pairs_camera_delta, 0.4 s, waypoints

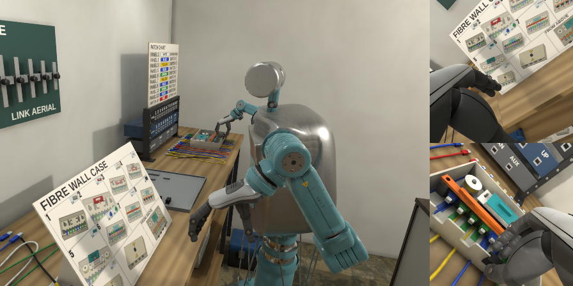R 48 -48 1890, -8 93 35, -98 -14 15, 22, tips 16 28 124, 22 65 126, 4 65 126. L 17 194 638, -8 95 30, 100 8 0, 96, tips 15 12 123, 21 -106 124, 4 -106 125. Base. Camera 574, 8 -95 -30

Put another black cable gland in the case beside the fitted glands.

R: position x=-29 y=-25 z=-61 rotation rx=+0.0 ry=+0.0 rz=+0.0 grip=-1 thumb thumb_x=+0 thumb_y=+1 thumb_z=+0 index index_x=+0 index_y=+0 index_z=+0 middle middle_x=+0 middle_y=-1 middle_z=+0 | L: position x=+0 y=+0 z=+0 | base forward=+0 left=+0 turn_left=+0.0
